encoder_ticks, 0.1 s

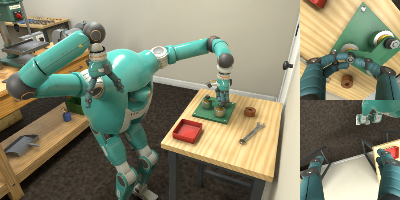R joints 170 103 -96 123 137 -115 -28, 281 -299 1161, 0 0 -100, 0 100 0, 126, tips 0 -75 146, 12 74 147, -12 74 147. L joints 103 80 -67 111 -80 93 -166, 472 257 935, -1 1 -100, -75 66 2, 9, tips 0 16 129, 12 -11 131, -12 -9 131. Torso joints 403. Base. Camera 957 -749 1591, -61 62 -50, 73 68 -5
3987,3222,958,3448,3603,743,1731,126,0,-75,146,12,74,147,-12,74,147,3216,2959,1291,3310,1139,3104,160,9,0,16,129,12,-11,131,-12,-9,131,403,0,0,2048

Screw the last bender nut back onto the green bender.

3987,3222,958,3448,3603,743,1731,126,0,-75,146,12,74,147,-12,74,147,3215,2960,1289,3312,1140,3102,264,11,0,18,129,12,-13,131,-12,-10,130,403,0,0,2048
